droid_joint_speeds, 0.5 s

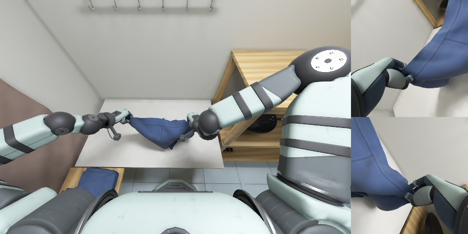R joints 124 17 57 138 64 36 16, 417 -74 267, 11 0 -99, 97 20 11, 0, tips 13 41 101, 18 53 106, 1 49 105, -10 43 102. L joints 124 79 51 136 40 23 -67, 435 235 270, 15 -6 -99, -90 39 -16, 0, tips 13 -44 99, 20 -51 105, 2 -47 104, -10 -43 102. Torso joints 795. Base. Head 0 56. Camera 125 2 776, 55 0 -83, 0 -100 0

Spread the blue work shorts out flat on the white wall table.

[0.31, 0.09, 0.13, 0.05, 0.13, -0.10, 0.08, 1.00, 0.000, 0.000, 0.000, 0.000, 0.000, 0.000, 0.000, 0.000, 0.000, 0.000, 0.000, 0.000, 0.28, 0.04, 0.16, 0.07, 0.21, 0.00, 0.26, 1.00, 0.000, 0.000, 0.000, 0.000, 0.000, 0.000, 0.000, 0.000, 0.000, 0.000, 0.000, 0.000, 0.001, 0.000, 0.000, 0.000, 0.00, 0.00]
